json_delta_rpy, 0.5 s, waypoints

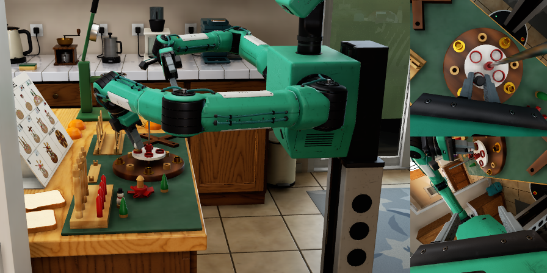R 454 -254 238, -16 90 -41, -15 -44 -89, 80. L 579 4 93, -35 -21 -91, -50 87 -1, 20. Base. Camera 529 1628 632, -9 -95 -30, -100 10 1

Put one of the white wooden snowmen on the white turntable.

{"right": {"position": {"x": 0.1, "y": -0.1, "z": -0.1}}, "left": {"position": {"x": -0.1, "y": 0.1, "z": -4.5}, "rotation": {"roll": 0.0, "pitch": -0.2, "yaw": 0.0}, "grip": 0.09}}
